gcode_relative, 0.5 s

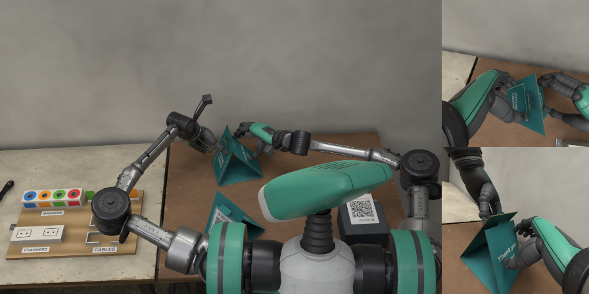R 610 205 94, 14 55 -82, 69 54 48, 71, tips 15 4 124, 21 89 126, 4 90 125, -12 90 122, -28 91 108. L 589 281 108, 1 -65 -76, -79 -47 40, 71, tips 14 -4 124, 21 -90 125, 4 -90 125, -12 -90 122, -27 -92 108. Base. Camera -584 77 1247, 71 12 -69, 11 -99 -7

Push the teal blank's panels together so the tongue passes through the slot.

T1 G91 G1 X1.3 Y-2.3 Z1.3 A1.6 B0.5 C0.0 S70.7
T2 G91 G1 X1.8 Y-7.0 Z-2.0 A3.2 B1.0 C0.1 S70.3
T2 M100 (thumb) 0.5 -0.8 0.9
